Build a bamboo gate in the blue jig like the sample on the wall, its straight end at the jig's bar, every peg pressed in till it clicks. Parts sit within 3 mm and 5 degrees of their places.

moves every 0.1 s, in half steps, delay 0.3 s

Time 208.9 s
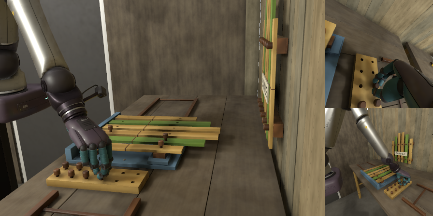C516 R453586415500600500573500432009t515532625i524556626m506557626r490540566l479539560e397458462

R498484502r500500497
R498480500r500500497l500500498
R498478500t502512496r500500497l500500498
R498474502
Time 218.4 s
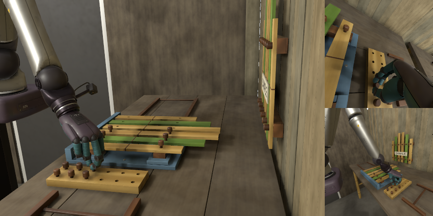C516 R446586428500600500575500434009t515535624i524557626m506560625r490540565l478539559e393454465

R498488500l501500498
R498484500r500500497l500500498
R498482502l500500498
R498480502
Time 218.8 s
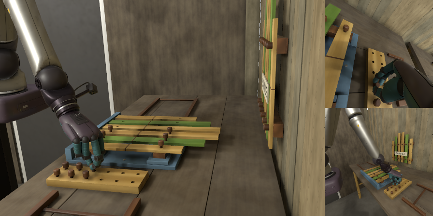C516 R446586428500600500575500434007t515536624i524556626m506559625r490540561l479539556e393454465

R498474502r500501498l500501498
R498466500
R498456500
R498444502r500501498l500501499
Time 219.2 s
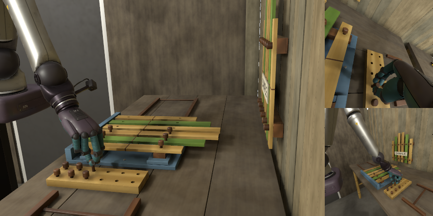C516 R446583428500600500575500434007t515536624i524556626m506559625r490540559l479539554e392452467

R499436508500498500500
R499438524500494500500
R501448542500488500500r499502499l500501499
R503468561500482500500
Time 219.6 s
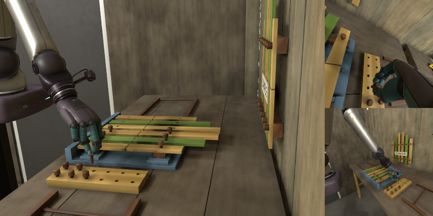C516 R445575428500600500575500434007t515536624i524556626m506559625r490541557l478541552e388449471

R505482577500478500500
R507494595500474500500
R509498614500470500500
R509500628500466500500
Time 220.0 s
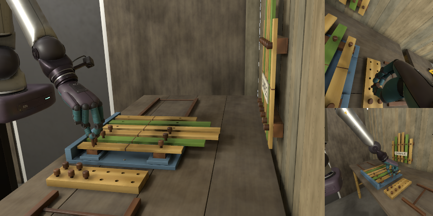C516 R446567435500600500580500440007t515536624i524556625m506559625r490543556l478542551e381444479

R509500634500464500500
R510500638502462500500
R510498638502462500500
R510500638502462500500
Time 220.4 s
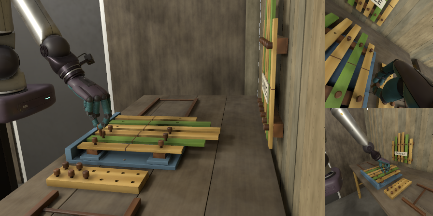C516 R448567454500600499589500455007t515536624i524556625m506559625r490543556l478542551e378442484

R509500634500464500500
R508500622500468500500
R506500605500472500500
R504500585502476500500
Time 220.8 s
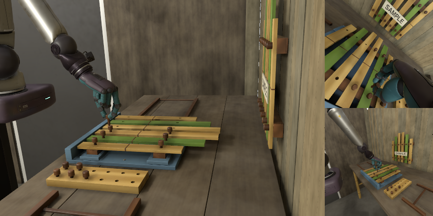C516 R450567477500600500597500475007t515536624i524556625m506559625r490543556l478542551e377440490

R505504565502482500500
R503514545502488498500i498493497
R501524526
R501526512
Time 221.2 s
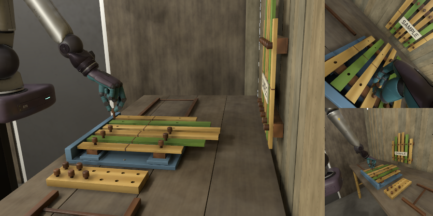C516 R451567494500600499600500491007t515536624i524556625m506559625r490543556l478542551e378440496

R500520504500498500500
hold
hold
hold
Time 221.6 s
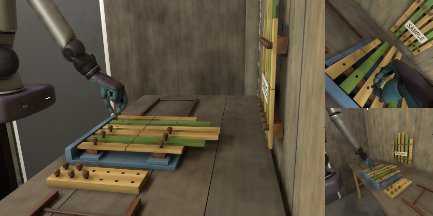C516 R451570499500600500600500495007t515536624i524556625m506559625r490543556l478542551e382441495

hold
R498502500
R498506500498500502500
R500512500496500504500
R500514500496500504500
R500516500496500504500
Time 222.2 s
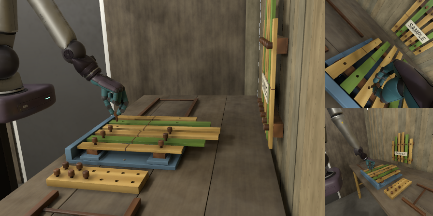C516 R452572499500600500600500495007t515536624i524556625m506559625r490543556l478542551e384442495

R498518500
R498518500
R498518500
R498520498
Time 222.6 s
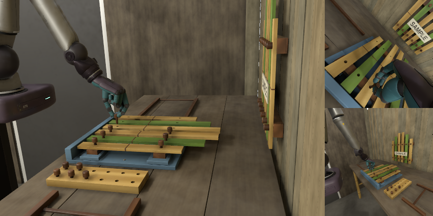C516 R452574499498600498600502496007t515536624i524556625m506559625r490543556l478542551e387442497

R496520500
R496518500
R496516500
R498512500
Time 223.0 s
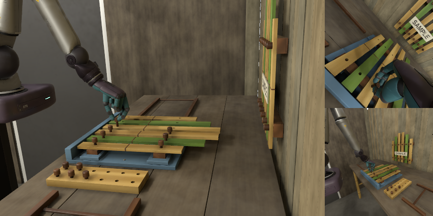C516 R452577499497600497600502495007t515536624i524556625m506559625r490543556l478542551e391444497

hold
hold
R496504498
hold
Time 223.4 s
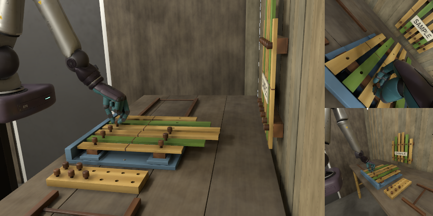C516 R452580499498600497600502496007t515536624i524556625m506559624r490543556l478542551e394445496

hold
Rt500506498i499497499m500497499
Rt499500500i500500501m500499500
Rt500498500i500502500m500502500
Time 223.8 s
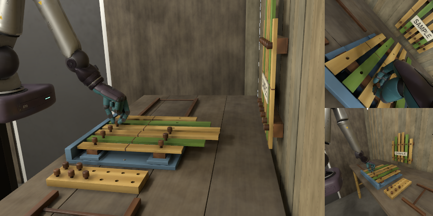C516 R452580499498600497600502496007t515535624i524556625m506559624r490543556l478542551e394445496

Rt500496500i500504500m500505500
Rt500494500i500509500m500507500r500499502l500499501
Ri500510500m500507501r501497503l500500503
Ri500506500m501503501r500498506l500499503
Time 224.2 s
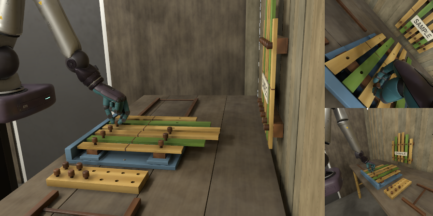C516 R452580499498600497600502496009t515534624i524557626m506559625r490543556l478542551e394445496

Rr500499504l501498506
R498490500i500499500r500500503
R498476500m500499500r500500502l500500503
R497462494500502500500r500500502l500500502
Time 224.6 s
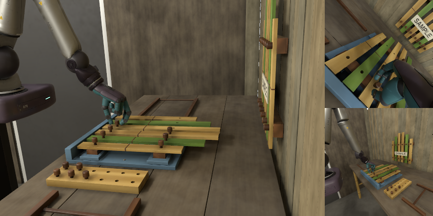C516 R451581499497600497600502496023t515528624i524566625m506567625r490540559l478541553e395446496

R496454479500506500500r500500502
R494458461502510500500r500500502
R493470439502516500500r500500502
R490484416502522498500r500500502l501500501
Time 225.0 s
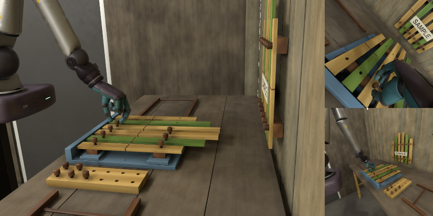C516 R452578499497600497600502495023t515528624i524566625m506566625r490540563l478540558e391444497

R486494394500528498500
R484498377500532498500
R483500367500534498500
R482500361500536498500
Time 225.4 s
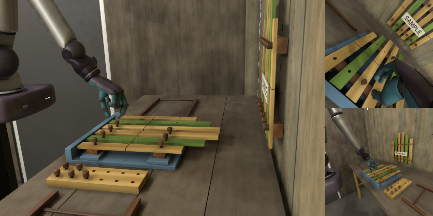C516 R451572490497600498599502487023t515528624i524566625m506566625r490540565l478539559e384442495

R482500359500538498500
R482500359500538498500
R482498359500538498500
R482498359500536498500
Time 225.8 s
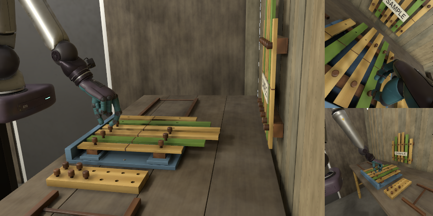C516 R449572469498600499595501468023t515528624i524566625m506566625r490540566l479539560e382442487

R482498361500536498500
R483500369500534498500
R483504383500532500500
R487512404498526500500
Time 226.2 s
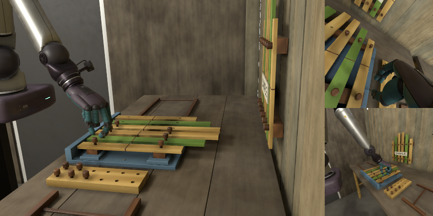C516 R446572445499600500586501448023t515528624i524566625m506566625r490540566l479539560e382444479

R490524426498520500500
R494536451498514500500
R495546471
R498548486
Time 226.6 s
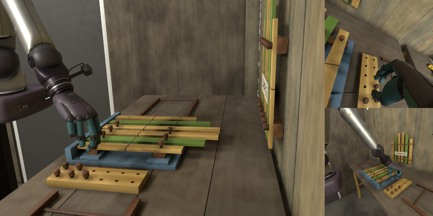C516 R444573425500600501575501433023t515528624i524566625m506566625r490540566l479539560e384447472

R497548494
R496540498
R498530500
R498518502500500498500
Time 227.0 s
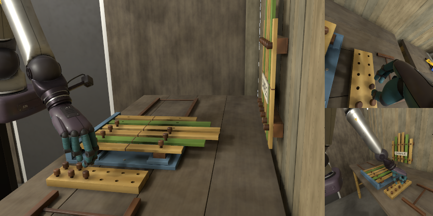C516 R443580418499600500570501429023t515528624i524566625m506566625r490540566l479539560e389452466

hold
hold
hold
hold
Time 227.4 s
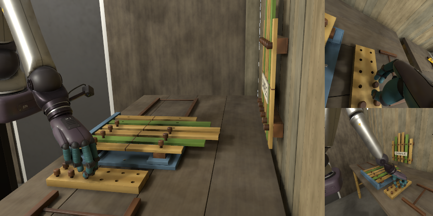C516 R443586418500600500570500429023t515528624i524566625m506566625r490540566l479539560e392455462

hold
Rt500504500i500495500m500495500
hold
Rt500504500i500495500m500495500
Rt500504500i500495500m500495500
Rt500504500i500495500m500495500
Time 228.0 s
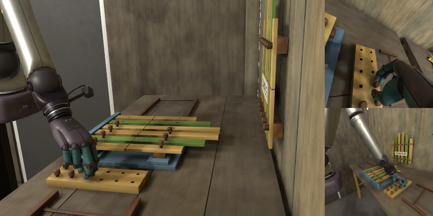C516 R443586418500600500570500429019t515530624i524563625m506563625r490540566l479539560e392456462

Rt500504500i500495500m500495500
Rt500502499i500499499m500499499
Rt500507498i499497499m500497498r500500498l500500498
Rt501512496i499495498m499495497r500500497
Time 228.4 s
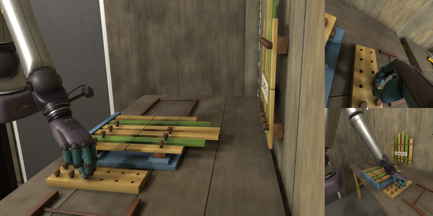C516 R443586418500600500570500429011t515533624i524559626m506559626r490540566l479539560e392456462

Rt501513496l501500497
R498494502i499493497m499493497r500500497
R498490502m500493497r500500497l501500498
R498484502l500500498
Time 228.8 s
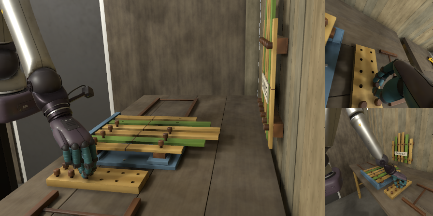C516 R443586418500600500570500429008t515535624i524558626m506558625r490540564l479540558e392456462

R498482500i498494498r500500497l500500498
R500480500
R500476500r500501497l500500498
R500468502
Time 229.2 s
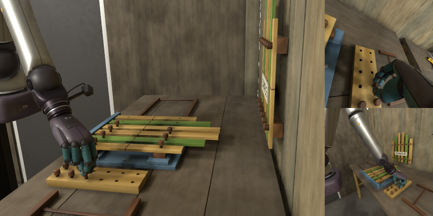C516 R443585418500600500570500429007t515535624i525557625m506557625r490540561l479540556e391455462

R498458502r500501498l500501498
R500446502
R502434504
R510436515500496500500r499501499l500501499
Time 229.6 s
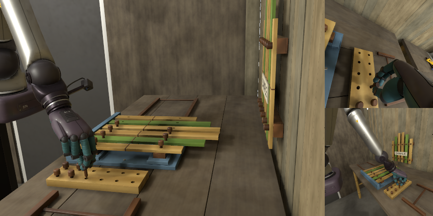C516 R443580418500600500570500429007t515535624i524557625m506557625r490541558l479540553e389453465

R523446529500492500500
R537464547500486500500
R547480560500484500500
R560492575500480500500
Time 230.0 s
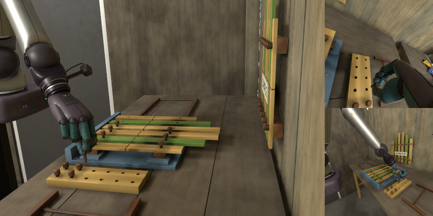C516 R444571419500600500571500429007t515535624i524557625m506557625r490541557l479541552e385448471

R572496589500476500500
R581498600500472500500
R586498607500470500500
R588500609500468500500
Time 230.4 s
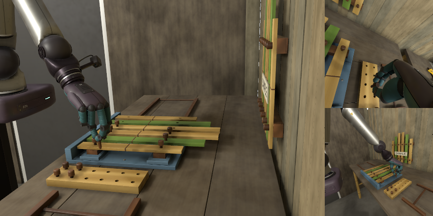C516 R453567430500600500578500437007t515535624i524557625m506557625r490542556l478541552e386446477

R590500611500468500500
R589500613500468500500
R590498611500468498500
R588498611500470498500
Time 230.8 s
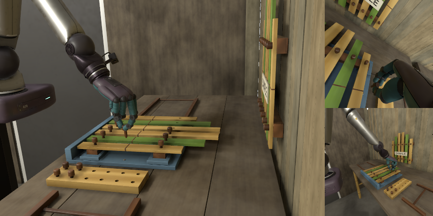C516 R468567447500600500588500452007t515535624i524557625m506557625r490542556l478541552e392447484

R588498609502470498500
R583498602502472500500
R576498593500474500500
R561500578500478500500
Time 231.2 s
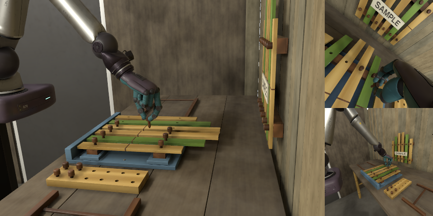C516 R481567464500600500594500466007t515535624i524557625m506557625r490542556l478541552e399449489

R549500564500482498500
R535508544500486498500
R523518529500490498500
R512524516
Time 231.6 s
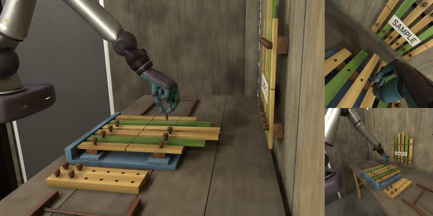C516 R496567481499600500598501483007t515535624i524557625m506557625r490542556l478541552e406452493

R505522507
R500514502
hold
hold
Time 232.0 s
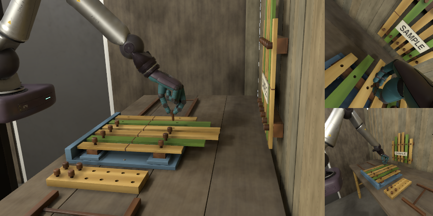C516 R500570486500600500599500488007t515535624i524557625m506557625r490542556l478541552e410455494

hold
R498504498500500502500
R498508498
R498512498498500504500
R498514498498500504500
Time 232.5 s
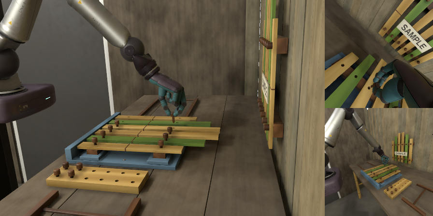C516 R500572486500600500599500488007t515535624i524557625m506557625r490542556l478541552e411456494

R498516500
R498518500498500502500
R498518500
R498518500
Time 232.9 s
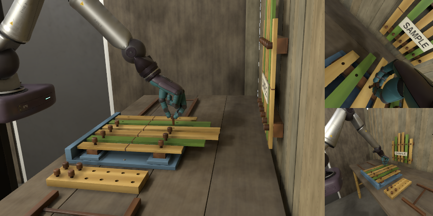C516 R500574486498600499599502488007t515535624i524557625m506557625r490542556l478541552e413457495

R498518498
R498518498
R498516500
R496516500
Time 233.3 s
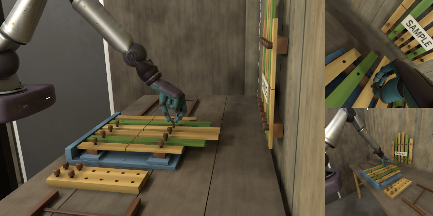C516 R500577486497600498599502488007t515535624i524557625m506557625r490542556l478541552e415458496

hold
R496508500
hold
hold
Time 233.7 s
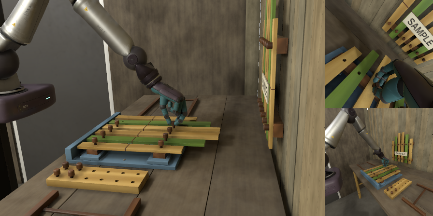C516 R500580486498600498599502488007t515535624i524557625m506557625r490542556l478541552e417460495

Rt500506498i499497499m500497499
Rt500501500i500500501m500500501
Rt500498500i500502500m500502500
Rt500496500i500504500m500504500
Rt500493500i500508499m500508499r500499502l500499501
Ri500508499m500508499l500499504
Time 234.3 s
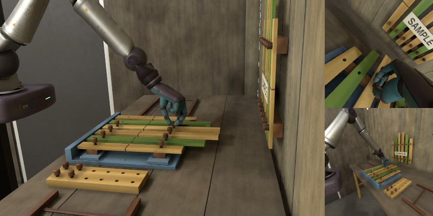C516 R500580486498600498599502488008t515534624i524558625m506558625r490542556l478541552e417460495

Rt500497500i500505500m500505500r500499506l500499503
Ri500501500m500501500r500499504l501498503
R498490500l501498503
R498476500r500500502l501499503
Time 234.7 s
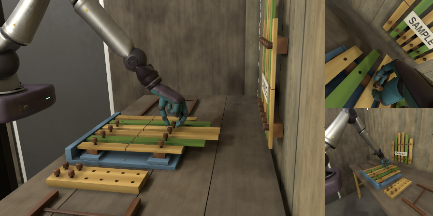C516 R500581486497600498599502488022t515528624i524565625m506565625r490541558l478541553e417460495

R493460493500502500500r500500502
R484452484500504500500r500500502l501500502
R467456472500508500500r500500502l500500502
R451472458500514500500r500500502
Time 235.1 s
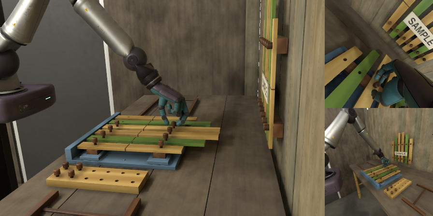C516 R500580486497600498599502488023t515528624i524566625m506566625r490540562l479539556e416460496

R430486442502520498500r500500502
R414494426502524498500
R401498414502528498500
R394500409500530500500
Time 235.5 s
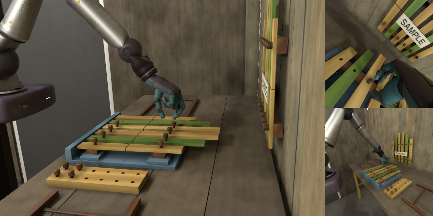C516 R497573483497600498599502485023t515528624i524566625m506566625r490540565l479539559e410455496

R390500407500530500500
R390498405500530500500
R390498405500532498500
R390500405500532498500
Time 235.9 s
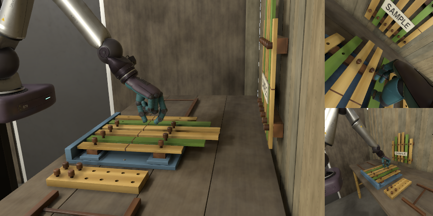C516 R481572469498600499595501469023t515528624i524566625m506566625r490540566l478539560e403450492

R390500407500532498500
R390500407500530500500
R396500411500528500500
R405502418500526500500
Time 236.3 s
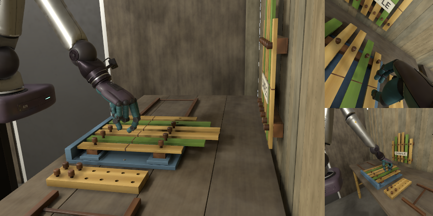C516 R462572453499600500588501452023t515528624i524566625m506566625r490540566l478539560e394447487

R419510432500522500500
R438522448500518500500
R456536465500512500500
R472546479500508500500e517522454
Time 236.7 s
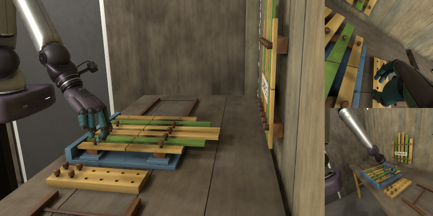C516 R445572438500600500579500438023t515528624i524566625m506566625r490540566l478539560e386445480

R485550488
R493550495
R496544498
R498532500
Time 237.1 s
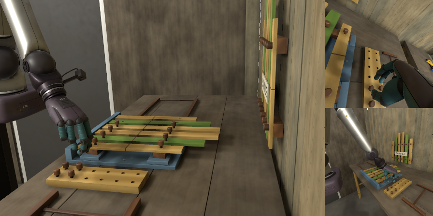C516 R437577431500600500573500432023t515528624i524566625m506566625r490540566l478539560e385447474

R498518500
hold
R498502502
hold
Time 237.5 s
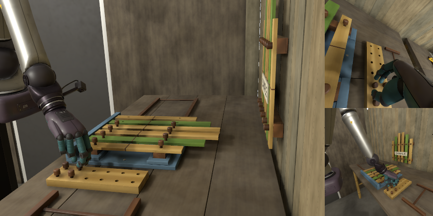C516 R436585430500600500573500431023t515528624i524566625m506566625r490540566l478539560e390451468

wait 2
Rt500504500i500496500m500496500
hold
Rm500496500
Rt500503500i500496500m500496500
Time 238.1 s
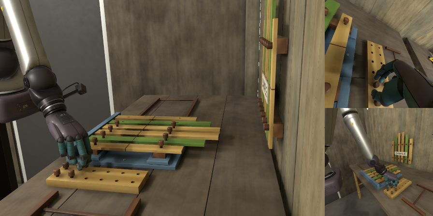C516 R436586430500600500573500431023t515528624i524566625m506566625r490540566l478539560e390452467

Rt500503500i500496500m500496500
Rt500503500i500496500m500496500
Rt500503500i500496500m500496500
Rt500499500i500496500m500498500
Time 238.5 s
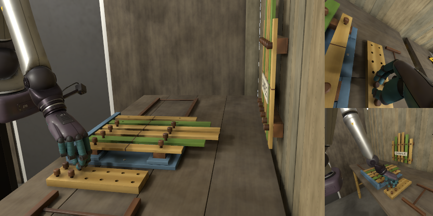C516 R436586430500600500573500431015t515532624i524562625m506561625r490540566l478539560e390452467

Rt500504499i499499499m500499499r500500499
Rt501509497i499498498m500497498r500500497l501501498
Rt501514496i498497498m500496498
R498494500t501512496i499495498r500500497l501501497
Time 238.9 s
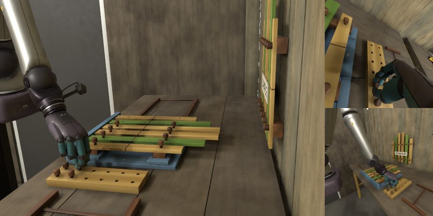C516 R436586430500600500573500431010t515533624i524558626m506558625r490540566l478539560e390452467

R498488500m500495498r500500497
R498484500i499494498l501500498
R498482502t500509497r500500497l500500498
R498478502l500500498
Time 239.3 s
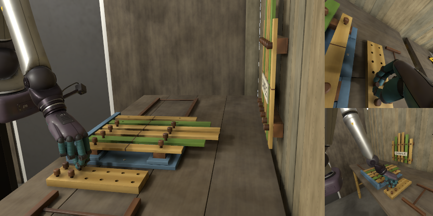C516 R436586430500600500573500431008t516536624i524559625m506558625r490540563l479540557e390452467

R498474500
R498466500r500501497l500501498
R498456500
R500442502
